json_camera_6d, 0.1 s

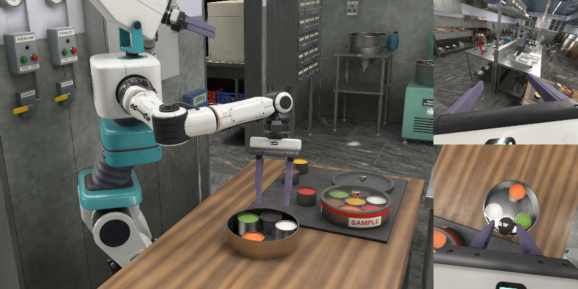R 146 149 1300, -6 100 1, -96 -6 27, 62. L -17 -440 1936, 94 34 2, 1 5 -100, 128. Base. Camera 637, -3 -95 -31
{"right": {"position": [0.146, 0.149, 1.300], "rotation": [-0.269, -0.002, -0.963, -0.961, -0.060, 0.269], "gripper": 0.062}, "left": {"position": [-0.017, -0.440, 1.936], "rotation": [0.336, -0.941, -0.042, 0.006, 0.046, -0.999], "gripper": 0.128}, "base": [0.000, 0.000, 0.000]}

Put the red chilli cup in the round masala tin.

{"right": {"position": [0.170, 0.109, 1.321], "rotation": [-0.160, -0.006, -0.987, -0.987, -0.022, 0.160], "gripper": 0.066}, "left": {"position": [-0.016, -0.440, 1.937], "rotation": [0.336, -0.941, -0.041, 0.006, 0.046, -0.999], "gripper": 0.128}, "base": [0.000, 0.000, 0.000]}
